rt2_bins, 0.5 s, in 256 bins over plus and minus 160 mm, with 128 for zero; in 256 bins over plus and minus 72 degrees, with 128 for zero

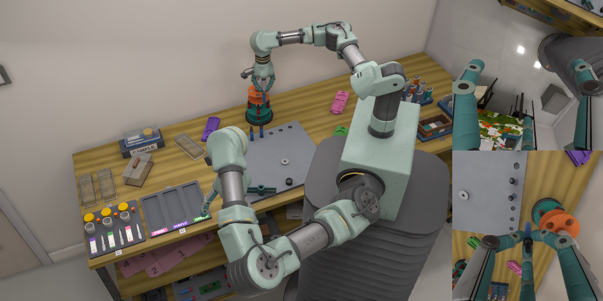R 510 -455 221, 0 0 -100, 36 -93 -1, 11, tips 0 -13 146, 12 7 146, -12 7 146. L 338 302 464, 0 0 -100, 0 -100 0, 142, tips 0 82 147, 71 -41 147, -71 -41 147. Base. Camera 30 933 1429, 30 -61 -73, -93 -36 -8

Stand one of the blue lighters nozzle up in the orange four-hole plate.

0 151 107 134 128 128 123 255 128 127 129 130 129 129 126 128 129 128 128 128 128 128 128 0 128 128 128 128 128 128 128 128 128 128 128 128
